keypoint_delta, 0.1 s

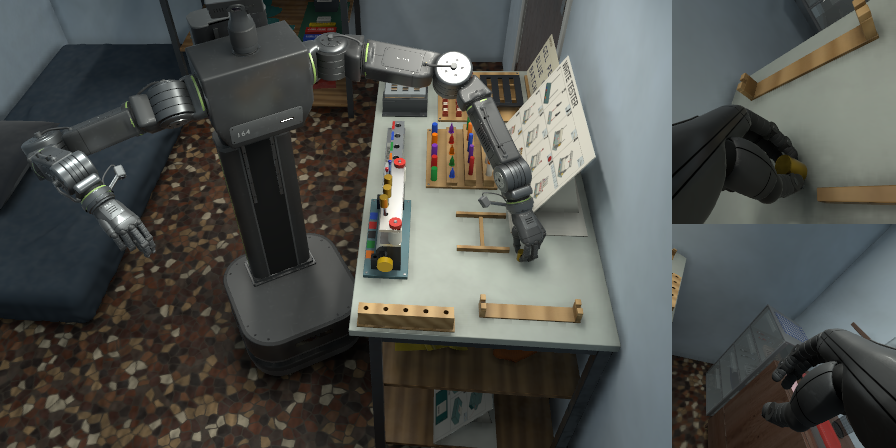R -455 899 812, 25 94 -23, 70 -34 -62, 21, tips 13 22 105, 20 56 105, 6 57 105, -8 34 55, -18 32 50. L 373 1169 978, 0 100 0, -39 0 92, 13, tips 13 -27 105, 20 -53 105, 5 -53 105, -8 -33 54, -18 -33 49. Base. Camera 1190, -5 72 69, 100 7 0

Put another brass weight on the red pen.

R500500500497501503503498497t500500500i500500500m500501500r500500500l499500499 L500500500505500488495500512t501490497i499503499m500504498r500500498l501500498 B500500500
